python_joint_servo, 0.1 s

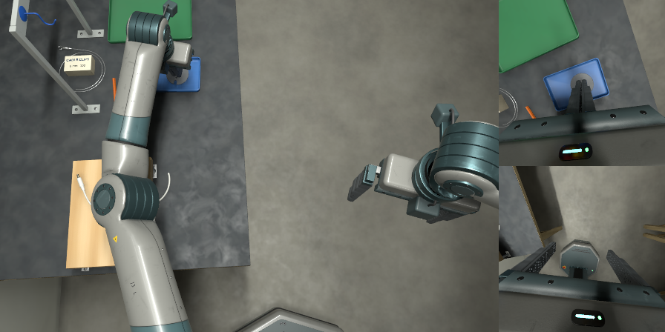R joints 119 10 -88 90 -61 97 -98, 521 42 294, 0 0 -100, 0 -100 0, 128. L joints 76 42 -49 44 60 -90 -1, 789 574 30, 22 2 -98, 8 -100 0, 2. Torso joints 554. Camera 322 245 986, 27 7 -96, 28 -96 0
right.servo_j([2.081, 0.183, -1.531, 1.578, -1.067, 1.691, -1.706])
right.gripper.move(0.128)
left.servo_j([1.325, 0.731, -0.859, 0.762, 1.039, -1.569, -0.013])
left.gripper.move(0.002)
torso.move(0.554)

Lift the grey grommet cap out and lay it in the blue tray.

right.servo_j([2.081, 0.181, -1.532, 1.575, -1.068, 1.691, -1.707])
left.servo_j([1.321, 0.729, -0.859, 0.755, 1.039, -1.563, -0.016])
left.gripper.move(0.000)
